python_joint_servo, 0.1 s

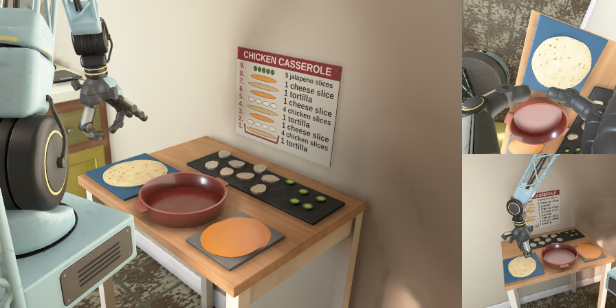R joints -32 32 3 110 -8 35 45, 597 352 1033, 9 0 -100, 99 -6 9, 25, tips 0 -25 158, 30 124 157, 0 23 160, -30 124 157. Torso joints 597. Base. Camera -273 -534 1496, 80 44 -40, 49 -87 2
arm.servo_j([-0.561, 0.551, 0.053, 1.913, -0.146, 0.607, 0.779])
arm.gripper.move(0.025)
arm.move_thumb(0.000, -0.025, 0.158)
arm.move_index(0.030, 0.124, 0.157)
arm.move_middle(0.000, 0.023, 0.160)
arm.move_ring(-0.030, 0.124, 0.157)
torso.move(0.597)
base.move(0.000, 0.000, 0.000)

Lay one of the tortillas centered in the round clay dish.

arm.servo_j([-0.557, 0.545, 0.058, 1.911, -0.148, 0.615, 0.779])
arm.gripper.move(0.024)
arm.move_index(0.030, 0.126, 0.156)
arm.move_ring(-0.030, 0.126, 0.156)
torso.move(0.582)
